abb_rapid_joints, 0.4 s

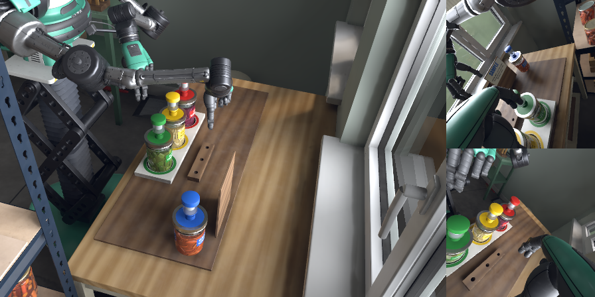R joints 75 18 -46 38 87 -100 -88, 582 -158 267, 0 0 -100, -26 97 0, 80, tips 15 -1 124, 23 94 126, 6 94 126, -10 40 66, -21 39 60. L joints 48 17 -63 126 33 -92 37, 322 -95 258, 0 0 -100, -70 71 0, 80, tips 15 1 125, 24 -94 125, 7 -94 125, -10 -40 66, -21 -39 60. Torso joints 355. Base. Camera 806 -1079 963, -14 74 -65, 97 25 7
T_ROB_R: MoveAbsJ [75.3,18.3,-46.2,38.4,87.2,-99.9,-88.0], vmax, fine, tool0;
T_ROB_R: g_MoveTo 80.2;
T_ROB_R: Set_thumb [15.2,-0.8,124.2];
T_ROB_R: Set_index [23.4,94.4,125.6];
T_ROB_R: Set_middle [6.2,94.4,125.6];
T_ROB_R: Set_ring [-10.2,40.0,66.1];
T_ROB_R: Set_little [-21.5,39.3,59.8];
T_ROB_L: MoveAbsJ [47.8,16.7,-63.1,126.1,33.1,-92.4,37.3], vmax, fine, tool0;
T_ROB_L: g_MoveTo 80.4;
T_ROB_L: Set_thumb [14.9,1.2,124.6];
T_ROB_L: Set_index [23.9,-94.0,125.3];
T_ROB_L: Set_middle [6.7,-94.3,125.1];
T_ROB_L: Set_ring [-9.9,-40.1,66.1];
T_ROB_L: Set_little [-21.2,-38.8,59.8];
Set_torso [355.4];
Set_base [0.0,0.0,0.0];

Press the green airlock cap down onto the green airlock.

Stop;
